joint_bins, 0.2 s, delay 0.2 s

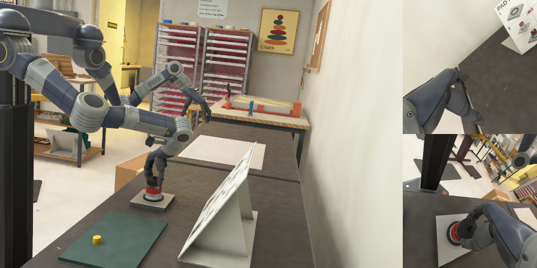R joints -6 63 -71 35 95 -89 -109, 465 54 831, 1 0 -100, -81 58 -1, 48, tips 15 14 125, 24 77 125, 6 77 125, -10 43 56, -22 42 51. L joints 67 45 -38 95 43 -93 -12, 482 437 1003, 0 0 -100, -100 0 0, 96, tips 15 12 123, 21 -106 124, 4 -106 125, -13 -107 122, -28 -104 102. Torso joints 612. Base. Camera 911 -1114 1286, -24 95 -21, 96 26 11

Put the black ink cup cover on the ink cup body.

135 126 126 138 129 135 142 88 128 128 128 128 128 128 128 128 128 128 128 128 128 128 128 128 128 128 128 128 128 128 255 128 128 128 128 128 128 128 128 128 128 128 128 128 128 128 128 128 128 128
